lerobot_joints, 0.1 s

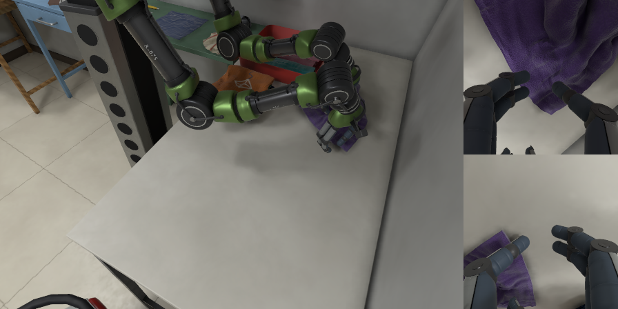R joints -5 21 96 20 -81 152, 629 -129 79, 0 1 -100, -80 -60 -1, 28, tips 0 -23 145, 12 22 146, -12 22 147. L joints -23 22 94 -23 -79 -146, 620 35 78, 4 -1 -100, 97 23 4, 28, tips 0 23 145, 12 -22 147, -12 -22 146. Torso joints 581. Base. Camera 509 -736 659, -20 62 -76, 95 30 0
{"right_j1.pos": -5.5, "right_j2.pos": 20.7, "right_j3.pos": 95.7, "right_j4.pos": 20.4, "right_j5.pos": -81.0, "right_j6.pos": 152.2, "right_grip.pos": 22, "right_thumb_x.pos": 0.0, "right_thumb_y.pos": -23.3, "right_thumb_z.pos": 145.4, "right_index_x.pos": 11.5, "right_index_y.pos": 22.1, "right_index_z.pos": 146.3, "right_middle_x.pos": -11.5, "right_middle_y.pos": 22.3, "right_middle_z.pos": 146.5, "left_j1.pos": -23.4, "left_j2.pos": 21.7, "left_j3.pos": 93.6, "left_j4.pos": -23.1, "left_j5.pos": -79.3, "left_j6.pos": -146.3, "left_grip.pos": 22, "left_thumb_x.pos": 0.0, "left_thumb_y.pos": 23.2, "left_thumb_z.pos": 145.4, "left_index_x.pos": 11.5, "left_index_y.pos": -21.9, "left_index_z.pos": 146.6, "left_middle_x.pos": -11.5, "left_middle_y.pos": -21.9, "left_middle_z.pos": 146.4, "t1.pos": 580.8, "forward.pos": 0.0, "left.pos": 0.0, "turn_left.pos": 0.0}

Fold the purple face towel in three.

{"right_j1.pos": -7.7, "right_j2.pos": 23.8, "right_j3.pos": 90.5, "right_j4.pos": 22.2, "right_j5.pos": -79.6, "right_j6.pos": 148.9, "right_grip.pos": 23, "right_thumb_x.pos": 0.0, "right_thumb_y.pos": -22.8, "right_thumb_z.pos": 145.7, "right_index_x.pos": 11.5, "right_index_y.pos": 22.4, "right_index_z.pos": 146.4, "right_middle_x.pos": -11.5, "right_middle_y.pos": 21.9, "right_middle_z.pos": 147.0, "left_j1.pos": -23.0, "left_j2.pos": 17.6, "left_j3.pos": 99.8, "left_j4.pos": -28.3, "left_j5.pos": -85.2, "left_j6.pos": -139.6, "left_grip.pos": 22, "left_thumb_x.pos": 0.0, "left_thumb_y.pos": 22.6, "left_thumb_z.pos": 145.6, "left_index_x.pos": 11.5, "left_index_y.pos": -22.2, "left_index_z.pos": 147.0, "left_middle_x.pos": -11.5, "left_middle_y.pos": -22.6, "left_middle_z.pos": 147.2, "t1.pos": 580.8, "forward.pos": 0.0, "left.pos": -0.1, "turn_left.pos": 0.0}
